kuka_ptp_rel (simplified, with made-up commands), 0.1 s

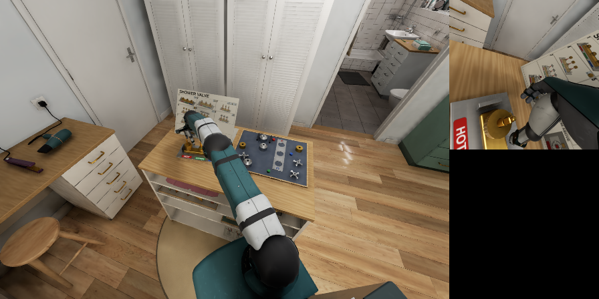R joints -3 73 39 38 0, 809 61 62, -11 -1 -99, 99 6 -11, 69, tips 6 3 124, 24 87 126, 6 87 125. Torso joints 658. Base. Head -21 46. Camera -11 145 774, 66 -25 -71, -37 -93 -1

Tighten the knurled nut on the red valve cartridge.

PTP_REL {A1 -0.44, A2 -2.22, A3 4.32, A4 -2.14, A5 -0.02}
GRIP(67.9)
SET_thumb({thumb_x 2.8, thumb_y 3.5, thumb_z 0.3})
